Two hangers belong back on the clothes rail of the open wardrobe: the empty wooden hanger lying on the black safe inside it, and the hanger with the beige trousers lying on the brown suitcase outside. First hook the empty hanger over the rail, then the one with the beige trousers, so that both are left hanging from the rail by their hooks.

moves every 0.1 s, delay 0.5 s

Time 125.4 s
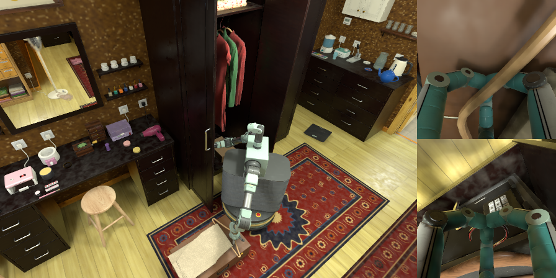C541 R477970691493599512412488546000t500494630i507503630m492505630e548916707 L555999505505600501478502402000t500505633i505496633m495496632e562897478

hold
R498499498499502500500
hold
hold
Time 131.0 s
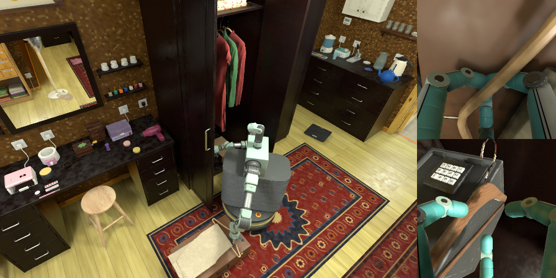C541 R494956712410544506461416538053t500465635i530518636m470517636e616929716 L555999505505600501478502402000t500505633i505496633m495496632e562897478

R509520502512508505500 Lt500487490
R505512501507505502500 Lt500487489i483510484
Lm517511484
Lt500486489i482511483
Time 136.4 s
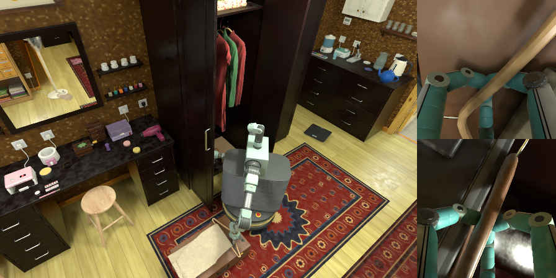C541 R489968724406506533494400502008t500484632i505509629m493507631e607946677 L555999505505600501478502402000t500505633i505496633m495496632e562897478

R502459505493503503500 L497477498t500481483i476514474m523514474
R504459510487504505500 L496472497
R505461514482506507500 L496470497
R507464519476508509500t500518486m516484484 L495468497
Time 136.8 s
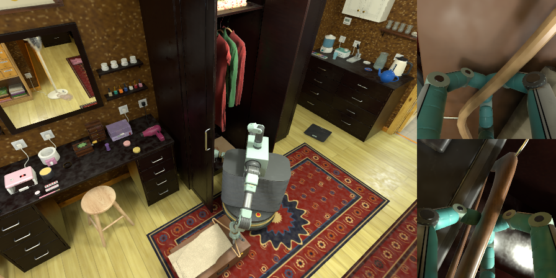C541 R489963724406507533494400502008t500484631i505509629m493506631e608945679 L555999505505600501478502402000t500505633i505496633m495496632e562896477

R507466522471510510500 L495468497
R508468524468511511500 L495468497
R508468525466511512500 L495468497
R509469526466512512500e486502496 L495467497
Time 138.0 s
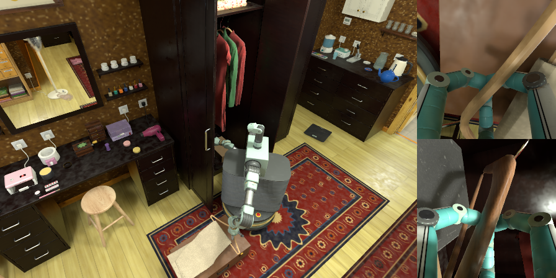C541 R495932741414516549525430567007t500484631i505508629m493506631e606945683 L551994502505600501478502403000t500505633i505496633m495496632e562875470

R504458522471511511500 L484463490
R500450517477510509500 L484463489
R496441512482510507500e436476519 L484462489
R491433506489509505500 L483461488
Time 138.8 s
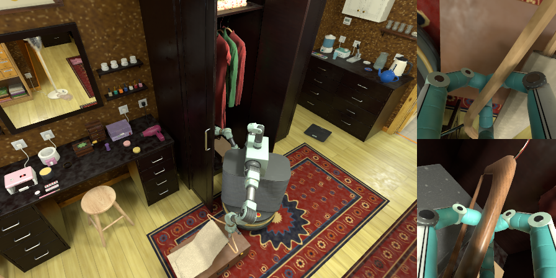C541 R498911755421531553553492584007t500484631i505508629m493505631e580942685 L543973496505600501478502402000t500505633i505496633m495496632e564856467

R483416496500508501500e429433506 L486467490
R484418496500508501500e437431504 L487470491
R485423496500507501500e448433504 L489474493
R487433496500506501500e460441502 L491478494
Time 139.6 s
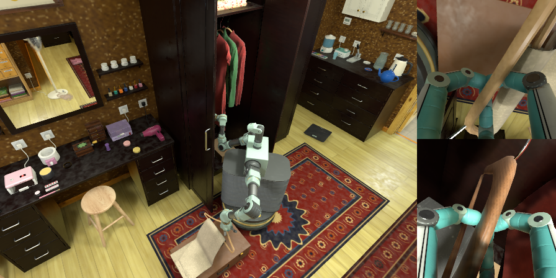C541 R489865755430533563567501574007t500484631i504508629m493505631e535912692 L533953490505600501478502402000t500505633i505496633m495496632e569840468

R500493501i486486482m513483487
hold
hold
hold
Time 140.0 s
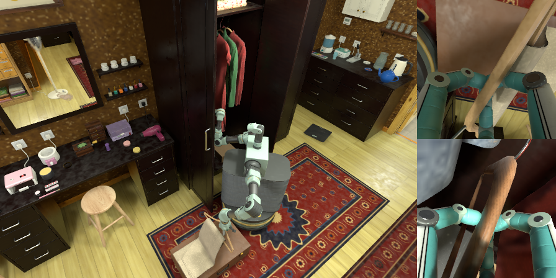C541 R485848754433533567571502570007t500484631i504508629m493505631e524896692 L531948488505600501478502402000t500505633i505496633m495496632e570837468

hold
hold
hold
R502499501i486486481m513483488 L501497500
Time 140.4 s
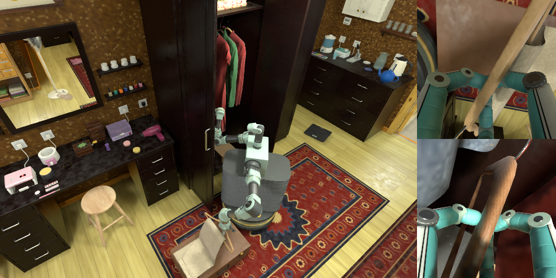C541 R485846754433533567571502570007t500484631i504508629m492505631e522893692 L530948488505600501478502402000t500505633i505496633m495496632e571836468

hold
hold
Ri486486483m513483487
hold
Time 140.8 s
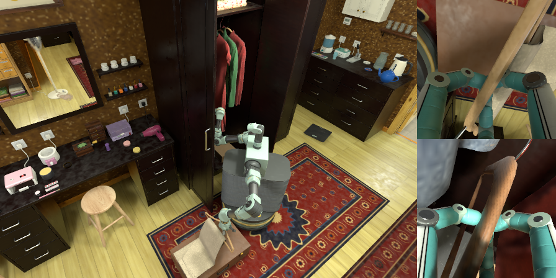C541 R485846754433533567571502570007t500484631i504508629m492505631e522893692 L530948488505600501478502402000t500505633i505496633m495496632e571836468

Rt501519485i486487482
hold
hold
R501496501e502499502 L501495501e500498500
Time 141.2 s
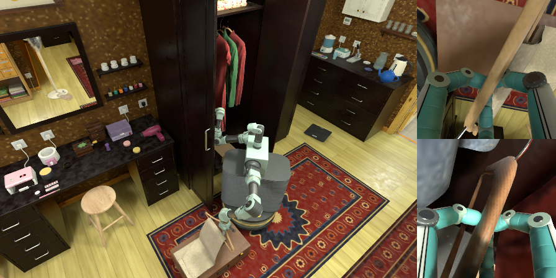C541 R485846754433533567571502570007t500484631i504508629m492505631e522893692 L530948488505600501478502402000t500505633i505496633m495496632e571836468

R501493501e502495502 L501491501e500495500
R501488501t501519485i486487481m512483488e502491502 L501487501e500490500
R502484500e501486501 L501482501e500485500
R502480500e501482501 L501478500e500481500
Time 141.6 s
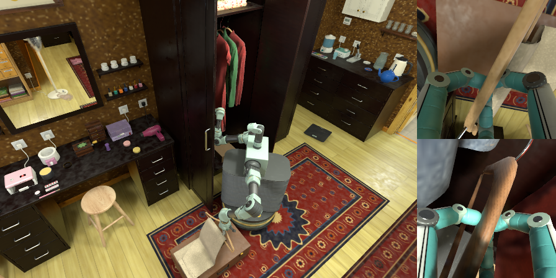C541 R485846754433533567571502570007t500484632i504508629m492505631e522893692 L530948488505600501478502402000t500505633i505496633m495496632e571836468

R502475500e500477500 L500473500e500476500
R501470501e499472500 L500468500e501472500
R501466501e498468500 L500464500e502469501
R501466501e498468500 L501464501e502469501
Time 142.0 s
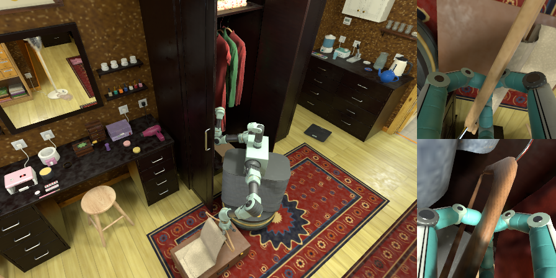C541 R485844754433533567571502570007t500484632i504508629m492505631e522891692 L530946488505600501478502402000t500505633i505496633m495496632e571835468

R502469501t501519485i486486480m512483489e499470500 L501466501e501470500
R502471501e501473500 L501469501e500472500
R501470501e501472501 L501468500e500471500
R501471501e502473501 L500469500e499472500
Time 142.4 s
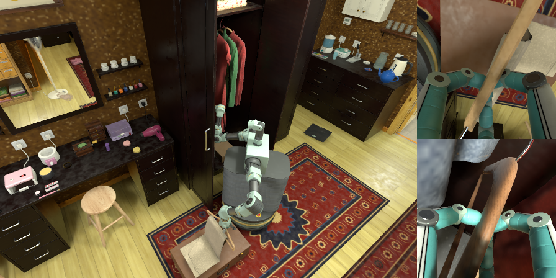C541 R485837754433533567571502570007t500484632i504508629m492505631e522885692 L530938488505600501478502402000t500505633i505496633m495496632e571828468

R501470501e501472501 L500468500e499471500
R502470501e501472501 L501468501e500471500
R502470501e501472501 L501468501e500471500
R502469500e500471501 L501467501e500471500
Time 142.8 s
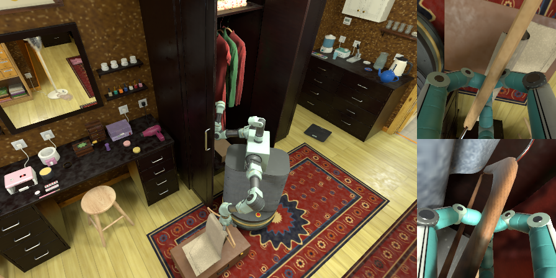C541 R485827754433533567571502570007t500484632i503508629m492505631e521875692 L530929488505600501478502402000t500505633i505496633m495496632e571819468

R502471500t501519485i486486479m511484490e501473501 L501469500e500472500
R501472500e501474500 L501470501e500473500
R501472501e501474500 L501470501e500473500
R501472501e501474500 L501470501e500473500
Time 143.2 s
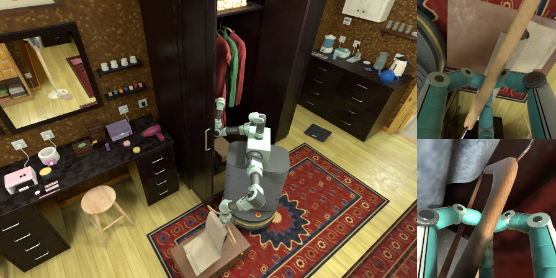C541 R485819754433533567571502570007t500484632i503508629m492505631e522866692 L530920488505600501478502402000t500505633i505496633m495496632e571810468

R502471501e501473501 L501469501e500472500
R502471501i486485478e501473501 L501469501e500472500
R502470501e501473501 L501469501e500472500
R502470501e501473501 L501469500e500472500
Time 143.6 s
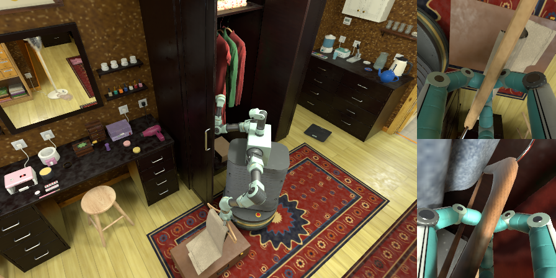C541 R485810754433533567571502570007t500484632i503508629m492505631e522857692 L530912488505600501478502402000t500505633i505496633m495496632e571802468

R502470501e501473501 L501469500e500472500
R501471501e501473500 L501469500e500472500
R501471501e501473500 L501469501e500472500
R501471501i486485477m511484491e501473500 L501469501e500472500
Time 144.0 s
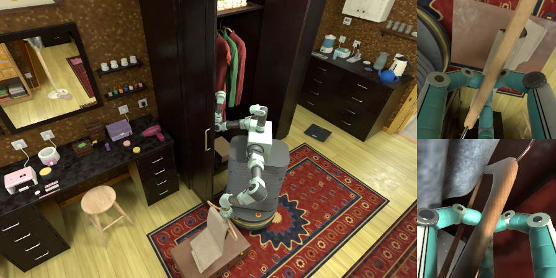C541 R485802754433533567571502570007t500484632i503508629m492505631e522849692 L530903488505600501478502402000t500505633i505496633m495496632e571793468

R502472501e501474501 L501469501e499472500
R502472501e501474501 L501469501e500473500
R502472501e501474501 L501469501e500473500
R502472501e501474501 L501470501e500473500
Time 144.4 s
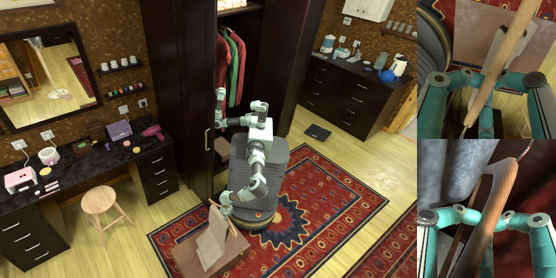C541 R485794754433533567571502570007t500484632i503508629m492505631e522840692 L530896488505600501478502402000t500505633i505496633m495496632e571785468

R502472501e501474501 L501470501e500474500
R502473501e501475501 L501471501e499474500
R502473501e501475501 L501471501e500474500
R502473501e501476500 L501471501e500475500
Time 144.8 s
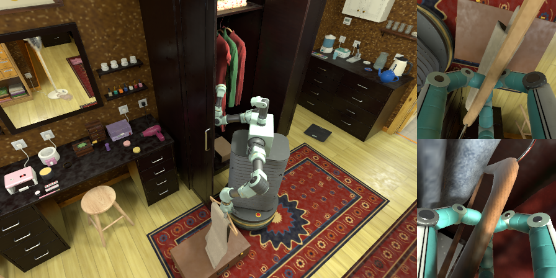C541 R485785754433533567571502570007t500484632i503508629m492504632e521832692 L530886488505600501478502402000t500505633i505496633m495496632e571776468

R502473501i487484476m511485491e501475500 L501470500e500474500
R502472501e501474500 L501469500e500473500
R501472501e501474501 L501469500e499473500
R501472501e501474501 L501470501e499473500
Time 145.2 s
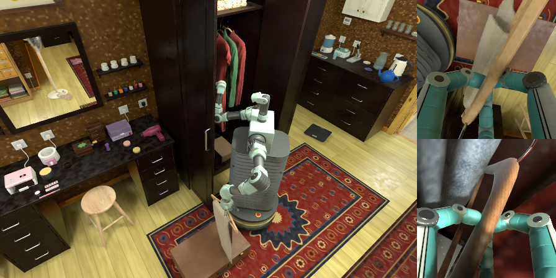C541 R485776754433533567571502570007t500484632i503508629m492504632e522824692 L530878488505600501478502402000t500505633i505496633m495496632e571768468

R501472501e501474501 L501469501e500473500
R502472501e501474501 L501469501e500473500
R502472501m511486492e501474501 L501469501e500474500
R502472501e501475501 L501470501e500474500
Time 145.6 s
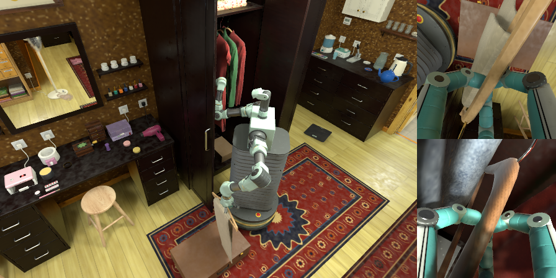C541 R485768754433533567571502570007t500484632i503508629m491504631e521816692 L530870488505600501478502402000t500505633i505496633m495496632e571760468

R502473501e501476501 L501471501e499475500
R502473501e501476500 L501472501e499475500
R502475501e502477500 L501473501e499476499
R502478501e504480500 L501475501e498477499
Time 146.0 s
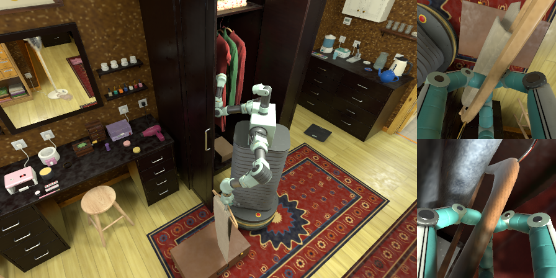C541 R485760754433533567571502570007t500484632i503508629m491504631e522808692 L530862488505600501478502402000t500505633i505496633m495496632e571752468

R502482501e504484501 L501479501e498481499
R502486501e504489501 L502483501e498486499
L502489501
Ri487483476m510487493
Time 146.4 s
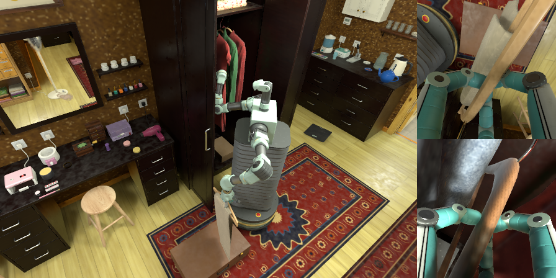C541 R485752754433533567571502570007t500484632i503508629m492504631e522800692 L530854488505600501478502402000t500505633i505496633m495496632e571744468

hold
hold
hold
R502495501 L501492501
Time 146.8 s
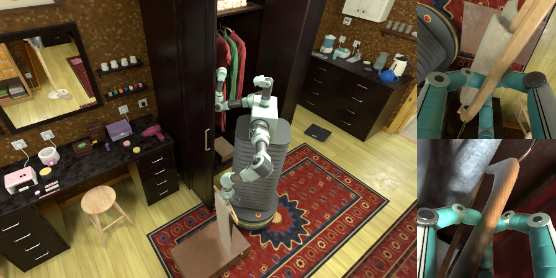C541 R485747753433533567571502570007t500484632i503508629m492504631e522794692 L530849488505600501478502402000t500505633i505496633m495496632e571738468

R502489501e500491501 L501486501e500490500
R502479501e500481501 L501477501e500481500
R502469501e499471501 L501467501e500471500
R502463501i487482475e498465500 L502462501e501466501
R502464501e498466500 L502462501e501467501
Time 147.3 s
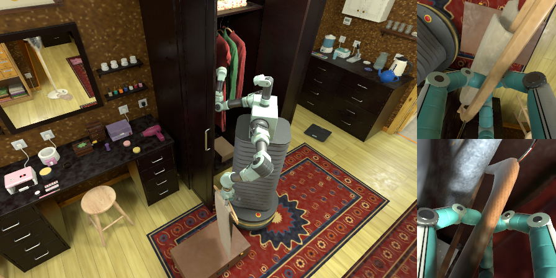C541 R485747753433533567571502570007t500484632i503508629m491504631e523793692 L530848488505600501478502402000t500505633i505496633m495496632e571737468

R502468501e499470500 L502466501e501470500
R502471501e501473501 L501469500e500473500
R502473501e502475501 L501470501e499474500
R502475502e503477501 L501472501e498475499
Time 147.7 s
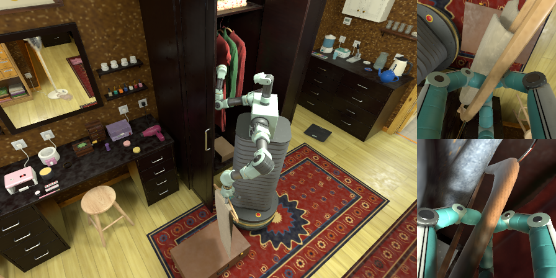C541 R485741753433533567571502570007t500484632i503508629m491504631e522789692 L530842488505600501478502402000t500505633i505496633m495496632e571732468

R502481502e505483501 L501478501e497480499
Re504490500
hold
hold
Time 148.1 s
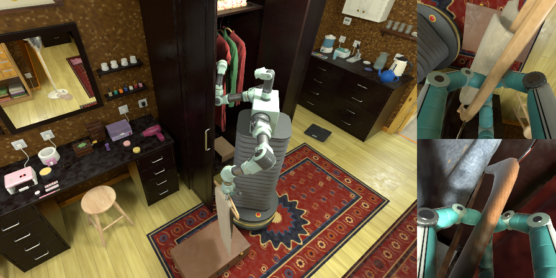C541 R485731753433533567571502570007t500484632i503508629m491504631e521778692 L530833488505600501478502402000t500505633i505496633m495496632e571723468

R502498501t500519486i487482474m510488494
hold
hold
hold
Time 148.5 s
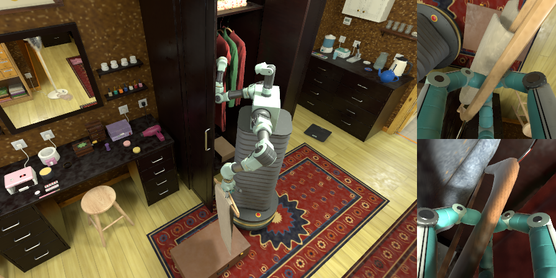C541 R485725754433533567571502570007t500484632i503508629m492504631e522772692 L530827488505600501478502402000t500505633i505496633m495496632e571716468

R500493504501501500500
R497486507502501499500
R490471514504502498500e498479518
R485458520505502498500e497468525
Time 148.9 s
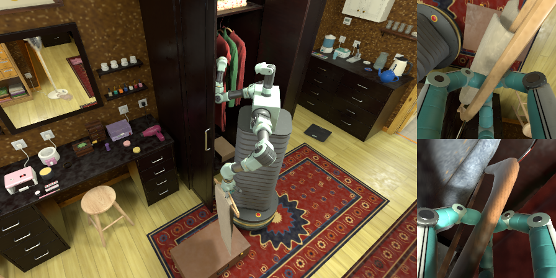C541 R485726754433533567571502570007t500484632i503508629m492504632e522772692 L530827488505600501478502402000t500505633i505496633m495496632e570716468

R481448525507503497500e498458532
R479444527507503497500e499452533
R478441528508503496500i487481473m510489494e501450532
R479440528508503497500e503446531
R480441526508503497500e504447526
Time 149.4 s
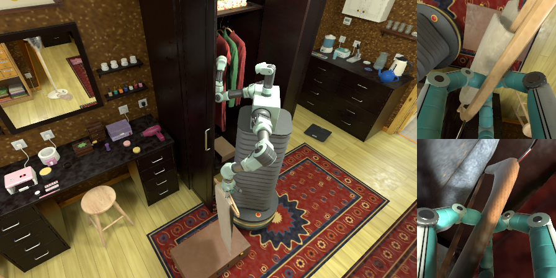C541 R484723755434532568572500569007t500484632i503508629m492504632e522770694 L530827488505600501478502402000t500505633i505496633m495496632e571716468

R484443522507502498500t500519484i486487481m513486490e505447522
R489447516505501498500t500520483i487487484m514486489e503450513
R495450509t500519484i486487481m513486490e503452508
R500453504502500500500
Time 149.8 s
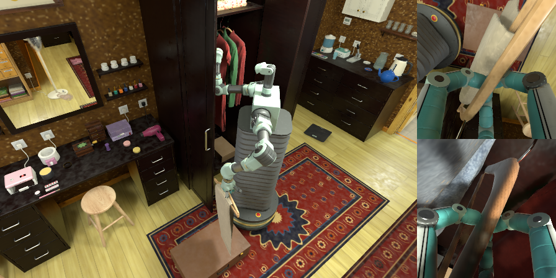C541 R477707763438530572574493567007t500484632i503508629m492504632e521756703 L530827488505600501478502402000t500505633i505496633m495496632e571716468

R502455501 L502496501
R504455500
R504457499
R507463495
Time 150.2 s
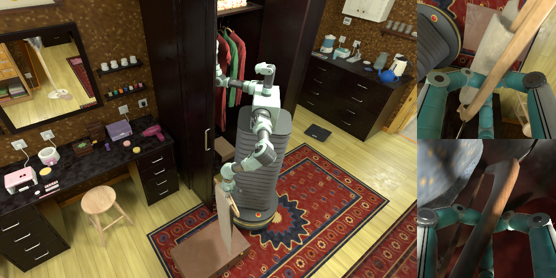C541 R471692769441528576575486564007t500484632i503508629m492504631e522739710 L530827488505600501478502402000t500505633i505496633m495496632e571716468

R509470491
R513480485i486486480
R516489481
R517496480
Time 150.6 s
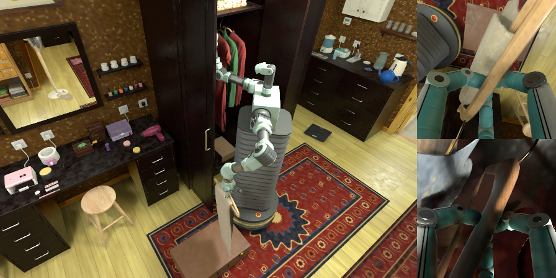C541 R470676770441527576575484564007t500484631i503508629m491504632e523726710 L530827488505600501478502402000t500505633i505496633m495496632e571716468

R517502480e492509489
R515507483
R514511486t500519485i486485479m513487491
R510515491
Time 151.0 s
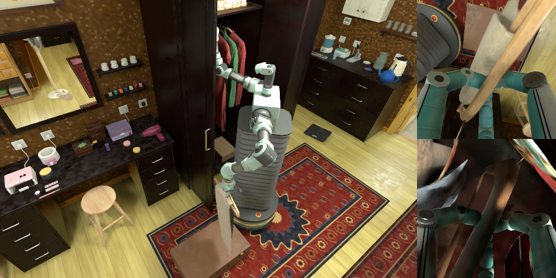C541 R471667768441527576575484564007t500484631i503508629m491504632e523716708 L530827488505600501478502402000t500505633i505496633m495496632e571716468

R508516494
R505517497
R503519499t500519483i488486483m514486488
R502520501
